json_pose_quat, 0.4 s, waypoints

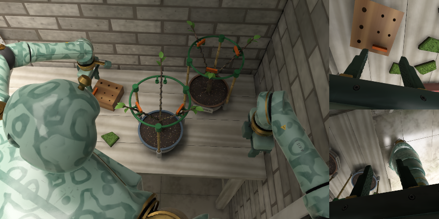R 390 -320 416, 0 0 -100, -88 -47 0, 46. L 459 370 151, -1 -1 -100, -97 -23 1, 61. Base. Camera -48 -284 1218, 44 26 -86, 51 -86 0
{"right": {"position": [0.390, -0.320, 0.416], "rotation": [0.001, 0.858, -0.513, 0.000], "gripper": 0.046}, "left": {"position": [0.459, 0.370, 0.151], "rotation": [0.005, 0.785, -0.619, -0.001], "gripper": 0.061}, "base": [0.000, 0.000, 0.000]}

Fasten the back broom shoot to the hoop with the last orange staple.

{"left": {"position": [0.463, 0.385, 0.099], "rotation": [0.001, 0.765, -0.645, 0.002]}}
